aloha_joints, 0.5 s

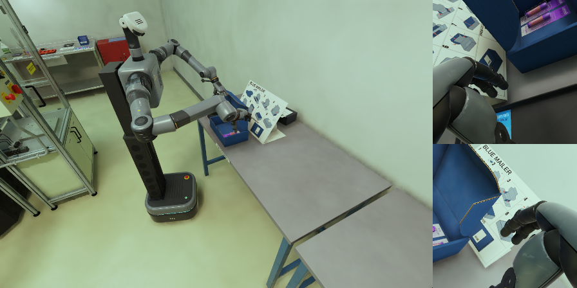R joints 16 78 -13 108 106 -49 -33, 576 -305 1125, 18 20 -96, 63 73 27, 75, tips 16 1 124, 28 92 125, 6 93 125, -17 93 121. L joints 53 87 -77 120 84 -28 -6, 514 239 1001, -1 0 -100, -64 77 0, 87, tips 17 5 124, 28 -99 125, 6 -99 125, -17 -99 121. Torso joints 792. Base. Camera 403 -1184 1737, 3 77 -64, 100 -9 -5
[0.922, 1.523, -1.346, 2.102, 1.467, -0.481, -0.107, 0.91, 0.017, 0.005, 0.124, 0.028, -0.099, 0.125, 0.006, -0.099, 0.125, -0.017, -0.099, 0.121, 0.279, 1.357, -0.228, 1.884, 1.848, -0.852, -0.577, 0.78, 0.016, 0.001, 0.124, 0.028, 0.092, 0.125, 0.006, 0.093, 0.125, -0.017, 0.093, 0.121, 0.792, 0.000, 0.000, 0.000]

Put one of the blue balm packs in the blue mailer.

[0.924, 1.342, -1.153, 1.545, 2.133, -0.902, -1.097, 0.91, 0.017, 0.005, 0.124, 0.028, -0.098, 0.125, 0.006, -0.098, 0.125, -0.018, -0.098, 0.121, 0.277, 1.356, -0.226, 1.881, 1.851, -0.854, -0.582, 0.78, 0.016, 0.001, 0.124, 0.027, 0.092, 0.124, 0.006, 0.093, 0.125, -0.016, 0.093, 0.121, 0.792, 0.000, 0.000, 0.000]
